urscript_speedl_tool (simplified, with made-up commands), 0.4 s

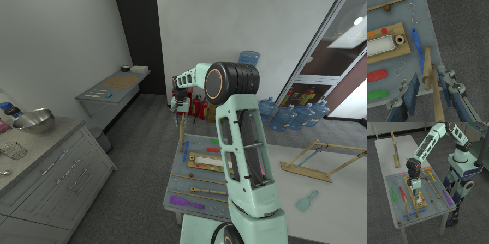R -15 536 568, 0 100 0, -98 0 18, 34. Base. Camera 1599, 0 67 74, 100 0 0

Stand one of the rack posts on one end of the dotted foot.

speedl(in_tool([0.002, 0.001, 0.043, 0.00, 0.00, 0.00]), a=5)
rq_move(192)
set_base([0.000, 0.000, 0.000])
